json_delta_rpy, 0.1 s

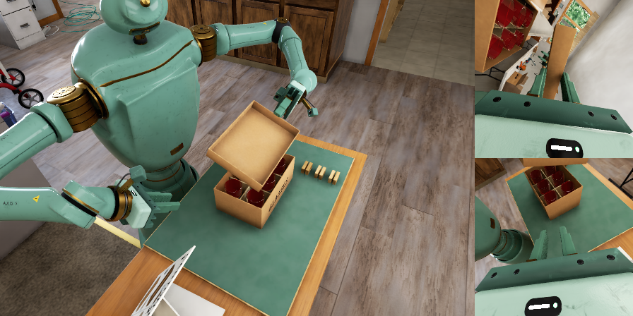R 451 -246 192, 13 75 -64, 99 -16 0, 24. L 481 140 218, 17 -99 0, 36 6 93, 29. Base. Camera 868 -468 759, -48 53 -70, 77 64 -4

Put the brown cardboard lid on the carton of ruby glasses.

{"right": {"position": {"x": 3.0, "y": -6.8, "z": -1.5}, "rotation": {"roll": 0.1, "pitch": 0.2, "yaw": -2.4}}, "left": {"position": {"x": 0.6, "y": -0.4, "z": 0.1}, "rotation": {"roll": -1.8, "pitch": 12.1, "yaw": -0.1}, "grip": 0.19}}
